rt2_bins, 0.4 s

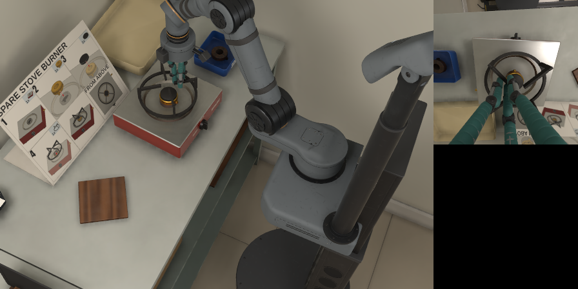R 546 -142 165, -1 0 -100, -64 77 1, 12. Base. Camera 4 914 1608, 20 -52 -83, -91 -41 4

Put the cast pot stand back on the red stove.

0 128 128 116 128 128 128 255 128 128 128
